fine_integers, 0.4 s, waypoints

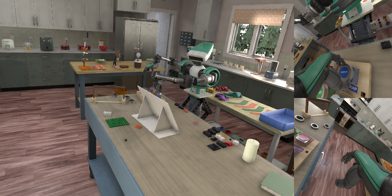R 409 -389 194, -1 0 -100, 96 -26 -1, 60, tips 15 9 124, 24 84 126, 6 84 125, -10 40 66, -22 39 59. L 489 -3 100, 0 0 -100, 85 53 0, 55, tips 15 -10 124, 25 -80 126, 6 -81 125, -10 -43 56, -22 -42 51. Base. Camera 1557 1723 770, -45 -82 -34, -89 45 8
40914,-38930,19424,-24925,-19054,61,6005,1486,937,12448,2397,8446,12561,649,8438,12515,-991,3991,6580,-2156,3863,5943,48910,-311,9968,15203,27490,12,5503,1511,-1039,12431,2498,-8028,12561,586,-8056,12539,-1047,-4253,5610,-2182,-4151,5090,0,0,0

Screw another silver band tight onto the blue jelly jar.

40926,-38987,19386,-24922,-19051,63,6001,1486,919,12448,2392,8494,12558,655,8473,12518,-1001,4070,6516,-2110,3870,5884,49011,-364,9818,6529,30738,65,6773,1468,-309,12432,2397,-8813,12563,588,-8791,12543,-1047,-4253,5910,-2182,-4151,5390,2,-20,-1
